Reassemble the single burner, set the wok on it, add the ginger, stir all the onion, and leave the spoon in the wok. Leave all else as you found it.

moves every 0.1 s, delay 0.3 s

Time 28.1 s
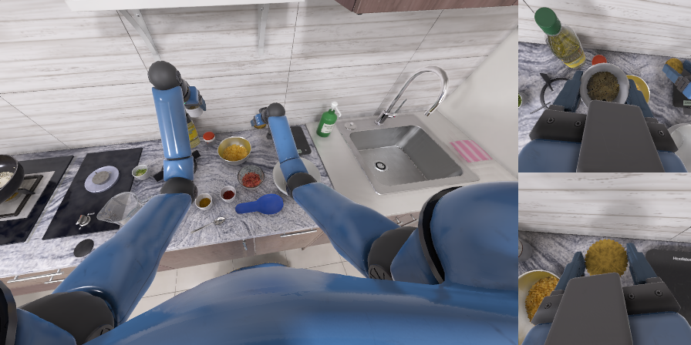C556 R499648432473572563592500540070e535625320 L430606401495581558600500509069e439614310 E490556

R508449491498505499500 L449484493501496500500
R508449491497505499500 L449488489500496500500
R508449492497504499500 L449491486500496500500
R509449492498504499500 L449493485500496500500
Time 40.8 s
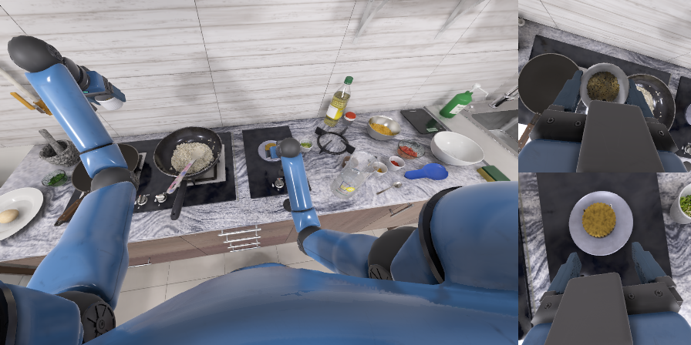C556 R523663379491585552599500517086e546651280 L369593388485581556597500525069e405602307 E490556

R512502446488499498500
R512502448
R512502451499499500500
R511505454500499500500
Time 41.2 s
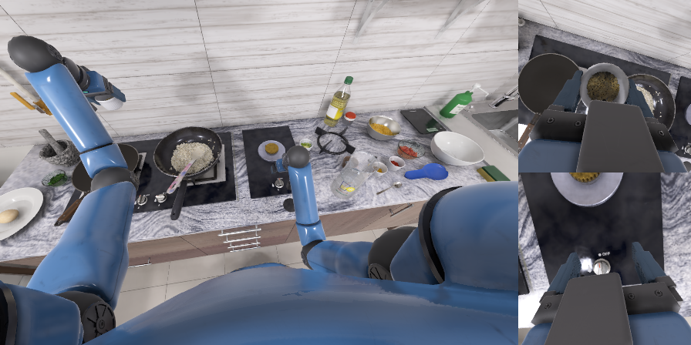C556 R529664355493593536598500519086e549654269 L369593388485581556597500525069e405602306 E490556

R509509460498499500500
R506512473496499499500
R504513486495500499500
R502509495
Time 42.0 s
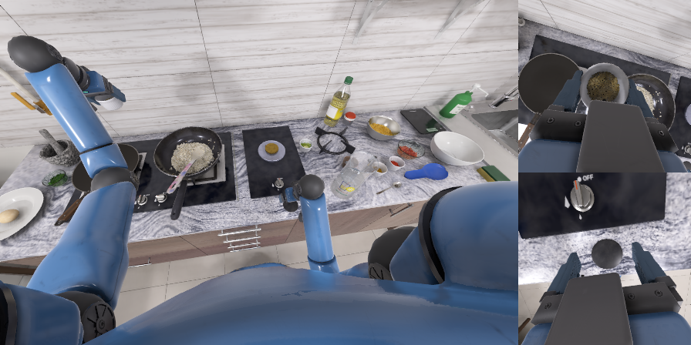C556 R535670331493595530598500520086e554655246 L369593388485581556597500525069e405602306 E490556

hold
R500503500498500499500
R500508499495500499500
R499517498493500498500
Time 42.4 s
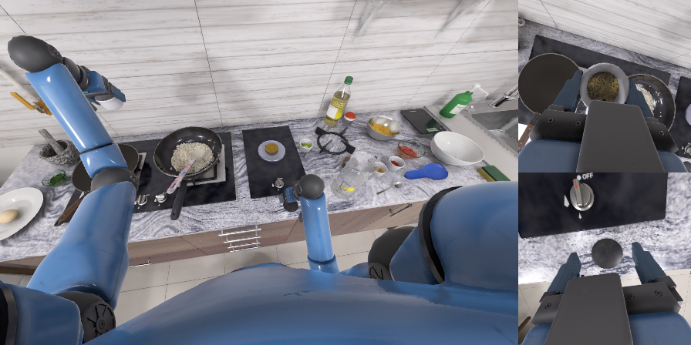C556 R535670331493595530598500520086e554655247 L369593388485581556597500525069e405602307 E490556

R500524497492500498500
R500523498494500499500
R500517499497500499500
R500508499
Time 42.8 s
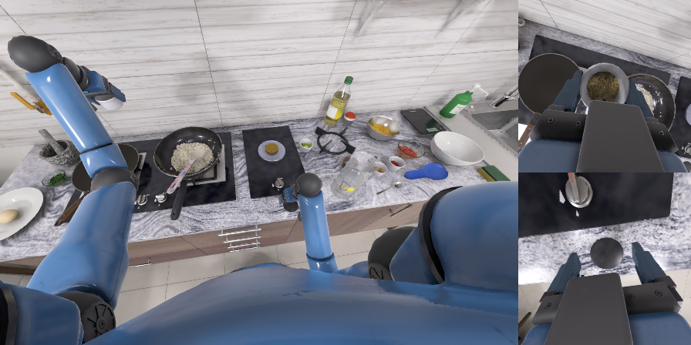C556 R535677331496598520598500520086e554655249 L369593388485581556597500525069e405602306 E490556

hold
R501501499500500500469
hold
hold
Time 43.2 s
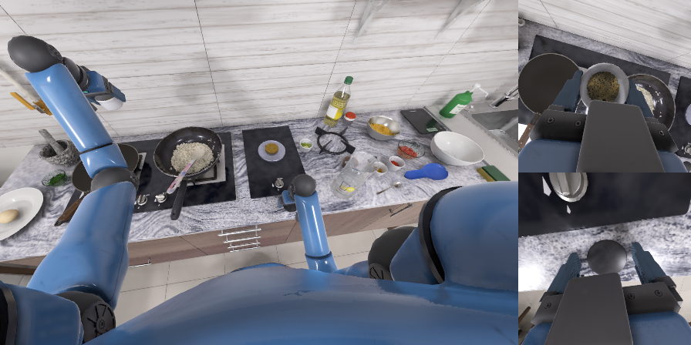C556 R535681331497598518598500520086e553655249 L369593388485581556597500525069e405602307 E490556

hold
hold
hold
R501501500
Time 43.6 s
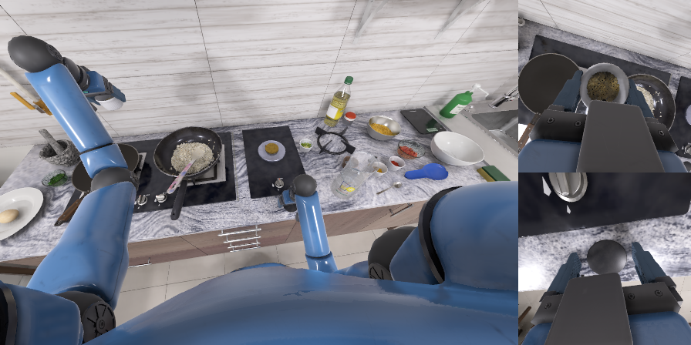C556 R535681330496598517598500520082e554655248 L369593388485581556597500525069e405602307 E490556

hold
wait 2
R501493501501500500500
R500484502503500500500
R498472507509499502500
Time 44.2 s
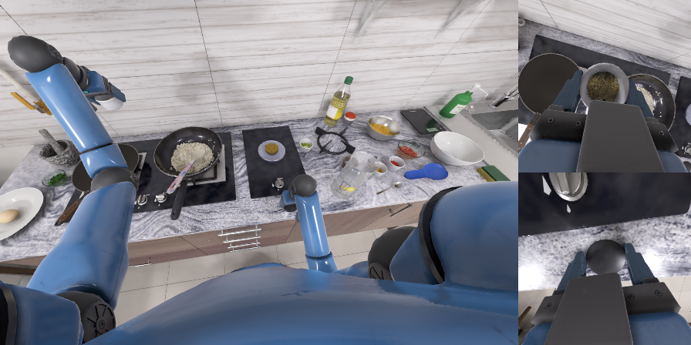C556 R535681330496598517598500520065e554655249 L369593388485581556597500525069e405602307 E490556

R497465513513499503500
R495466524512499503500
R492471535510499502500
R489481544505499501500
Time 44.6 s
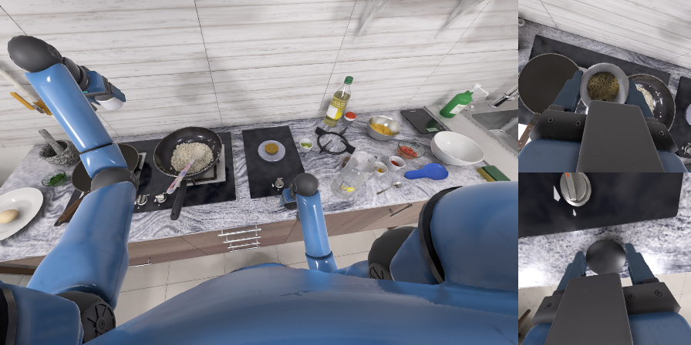C556 R534670333494596529598500521067e553655249 L369593388485581556597500525069e405602306 E490556

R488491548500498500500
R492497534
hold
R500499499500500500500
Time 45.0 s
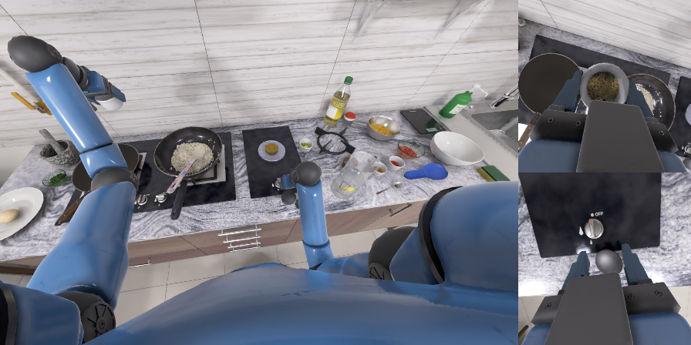C556 R529662352491593536597500523055e549654268 L369593388485581556597500525069e405602307 E490556

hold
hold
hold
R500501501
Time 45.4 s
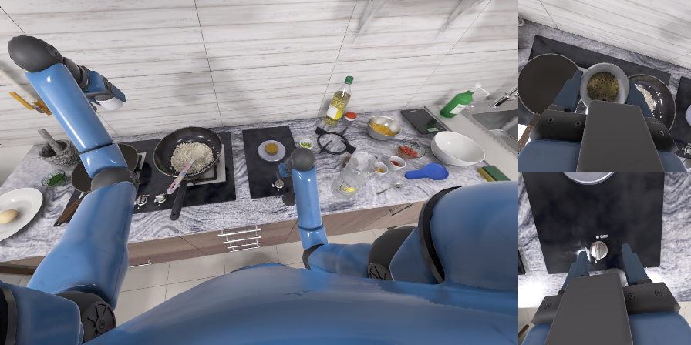C556 R528661355491593535597500524055e548654271 L369593388485581556597500525069e405602307 E490556

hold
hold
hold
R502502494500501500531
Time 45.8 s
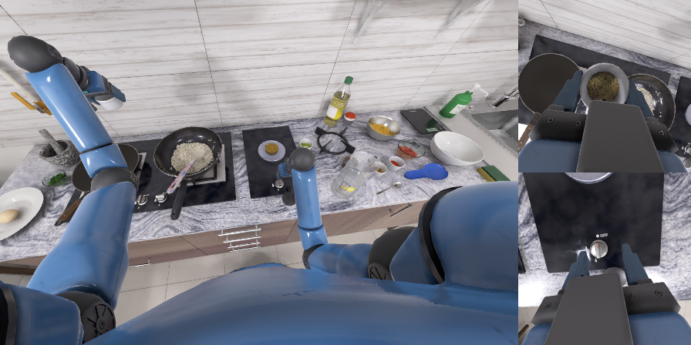C556 R528662355491593535597500524055e548654271 L369593388485581556597500525069e405602306 E490556

R504505488499501500500
R506508481498502500500
R509511475497503499500
R510512473497504499500
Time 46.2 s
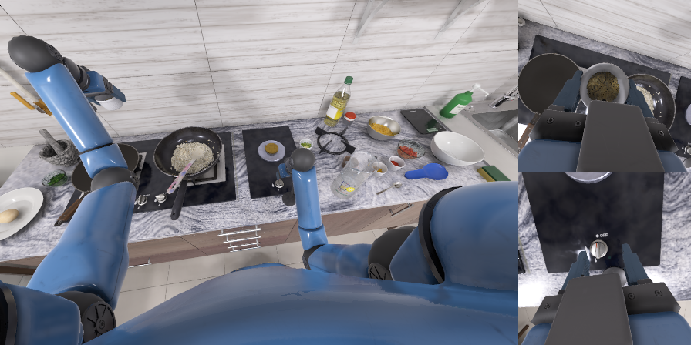C556 R529663352492593535597500523055e549654268 L369593388485581556597500525069e405602307 E490556

R509512473496504499500
R507510478
R505507486498501500500
R503503493
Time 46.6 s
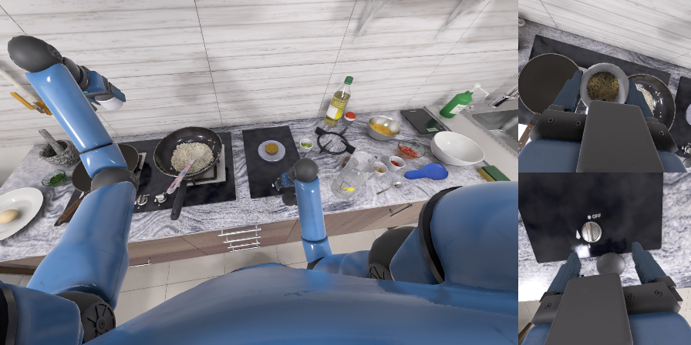C556 R533667343494595532598500518086e551655257 L369593388485581556597500525069e405602307 E490556

hold
hold
hold
hold
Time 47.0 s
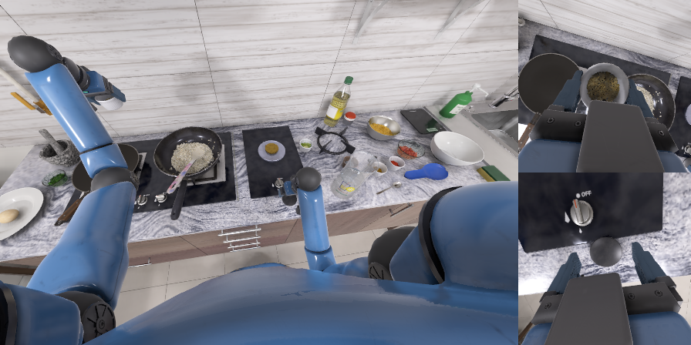C556 R535670337495595529599500516086e552655253 L369593388485581556597500525069e405602307 E490556

hold
R499500500
hold
hold
hold
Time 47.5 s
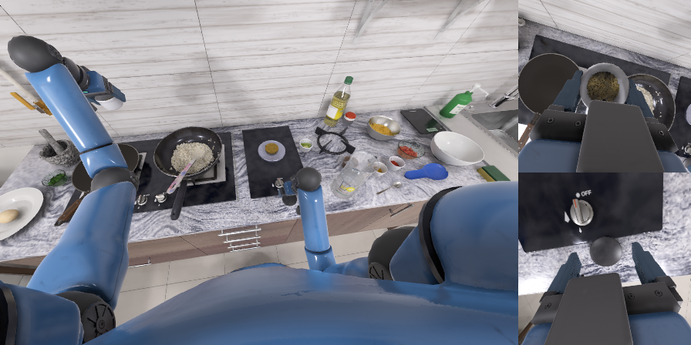C556 R534670337495596529599500516086e552655253 L369593388485581556597500525069e405602307 E490556

R500505500500501500500
R500512500
R499517500
R499519500
R500517500
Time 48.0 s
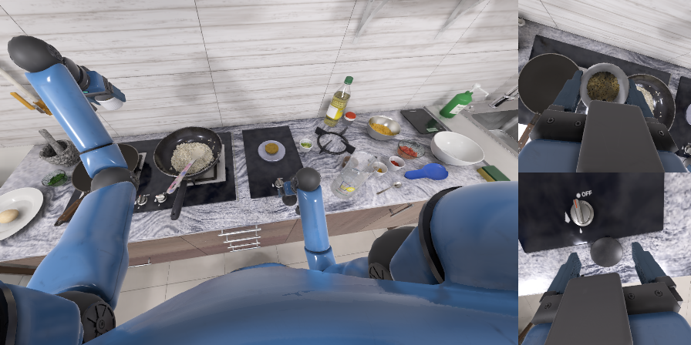C556 R534672338495596529599500516086e553655252 L369593388485581556597500525069e405602307 E490556

R500513499
R500507499
hold
hold
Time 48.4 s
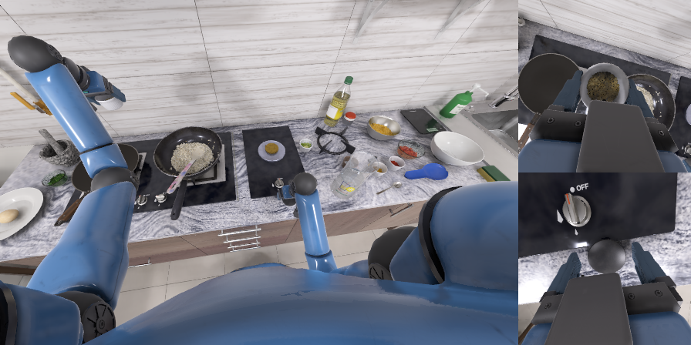C556 R534679338495596529599500516086e554655249 L369593388485581556597500525069e405602307 E490556

R500499500500500500469
hold
hold
hold
hold
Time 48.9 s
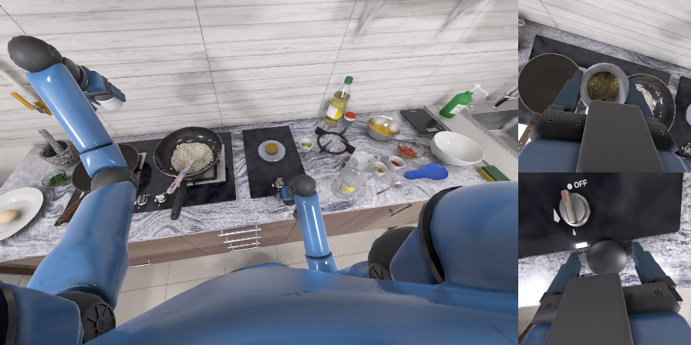C556 R534680338495596529599500516073e554655249 L369593388485581556597500525069e405602307 E490556

hold
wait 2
R501491500
R500481501501500500500
R498471508502499500500
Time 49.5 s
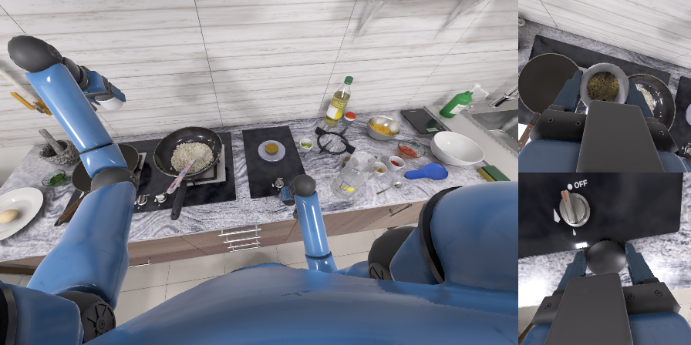C556 R534680338495596529599500516066e554655249 L369593388485581556597500525069e405602307 E490556

R496466517503499500500
R492469530504498501500
R489478541504497501500
R488487547502497500500
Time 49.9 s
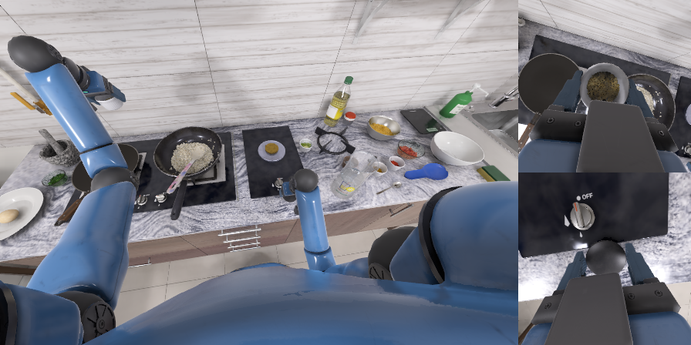C556 R533669342495595532599500517066e552655257 L369593388485581556597500525069e405602307 E490556

R488495549498497499500
R488499550495497499500
R488499550494497499500
R487499549493497498500
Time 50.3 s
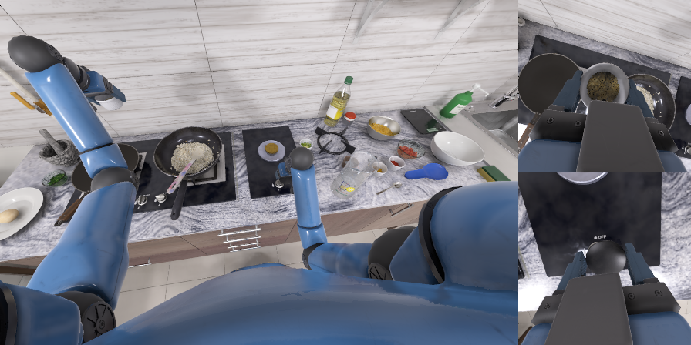C556 R528663361493594533598500521066e547652277 L369593388485581556597500525069e405602306 E490556

R487500549492497498500
R487500548494497499500
R488501548497496500500
R489503545498497500500
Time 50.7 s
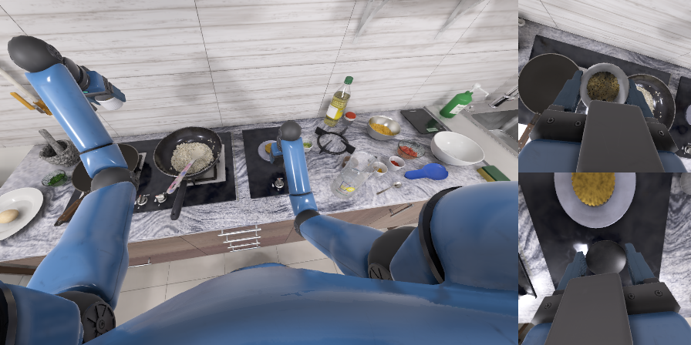C556 R521663386495598520597500526066e541642301 L369593388485581556597500525069e405602306 E490556

R490506540499497500500
R493509528500498500500
R496511516500499500500
R499508506
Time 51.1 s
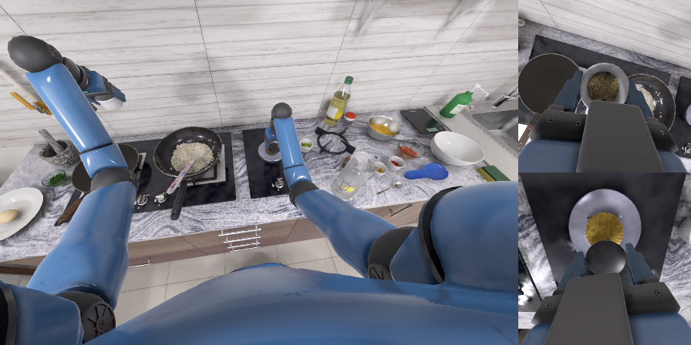C556 R516664403494598516595500531066e537627318 L369593388485581556597500525069e405602306 E490556

hold
hold
hold
R500505499
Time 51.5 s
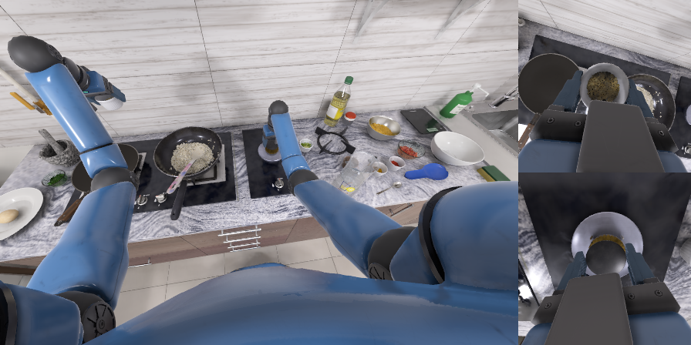C556 R515668408494598516595500531066e537624321 L369593388485581556597500525069e405602306 E490556

R500510500499500499500
R501511500
R500509500500500500510
R500505499501500500506
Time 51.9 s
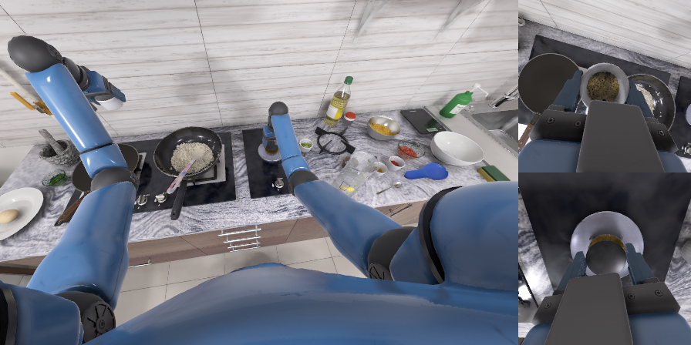C556 R515671408495599515595500531066e536624321 L369593388485581556597500525069e405602306 E490556

hold
R501500499500500500500
hold
hold
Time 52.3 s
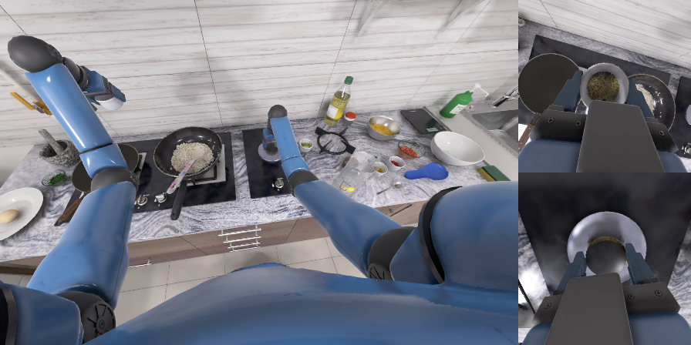C556 R515672408495599516595500531066e537624321 L369593388485581556597500525069e405602307 E490556

hold
hold
R501491500
R503483501501502500500
R512477504503506499500
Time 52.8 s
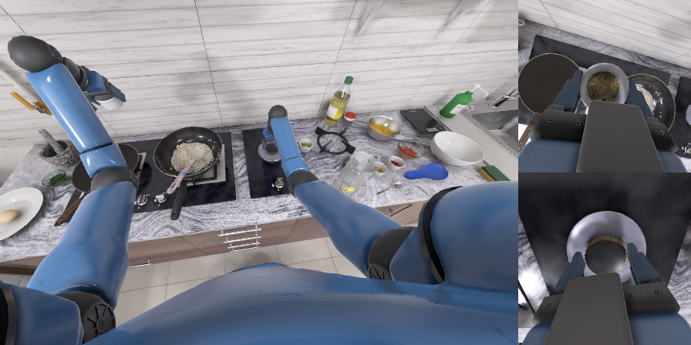C556 R516673408495599516595500531072e537624321 L369593388485581556597500525069e405602306 E490556

R521476506505509499522
R528481509507512499500
R532490511508515498500
R534495511509515498500
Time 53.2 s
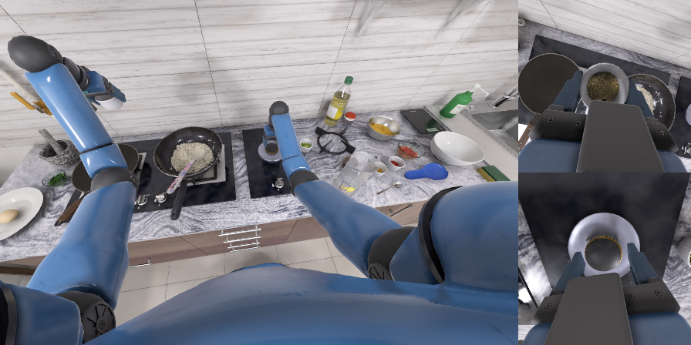C556 R521664410497598521597498524072e538625321 L369593388485581556597500525069e405602306 E490556

R534497511509515498500
R535498511508515497500
R534498511508515497500
R534499510509515498500
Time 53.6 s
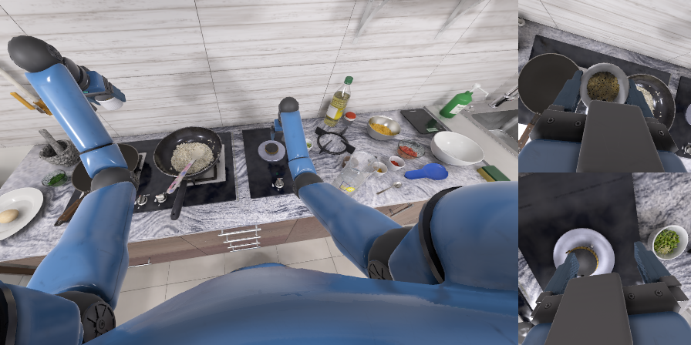C556 R535661415506594533600494500094e543627319 L369593388485581556597500525069e405602306 E490556

R534498510509515498500
R534498510509515498500
R534498510509515498500
R534498510508515498500
